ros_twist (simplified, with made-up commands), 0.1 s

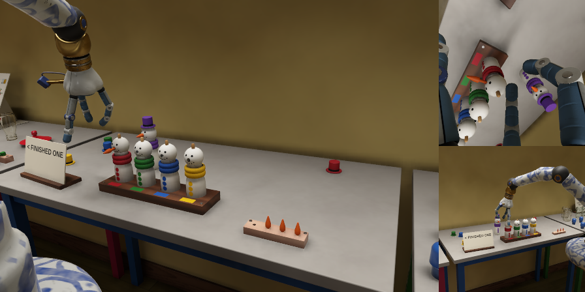R 674 152 186, 28 7 -96, 92 -31 25, 77, tips 0 -90 144, 21 12 146, -21 12 147. Base. Camera -160 -270 392, 94 10 -31, 10 -99 -4

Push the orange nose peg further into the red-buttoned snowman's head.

twist: {linear: {x: 0.014, y: -0.181, z: -0.053}, angular: {x: -0.28, y: 0.42, z: -0.26}}
gripper: {position: 0.076}
thumb: {thumb_x: 0.000, thumb_y: 0.000, thumb_z: 0.000}
index: {index_x: 0.000, index_y: 0.000, index_z: 0.000}
middle: {middle_x: 0.000, middle_y: 0.000, middle_z: 0.000}
cmd_vel: {linear: {x: 0.000, y: 0.000}, angular: {z: 0.00}}
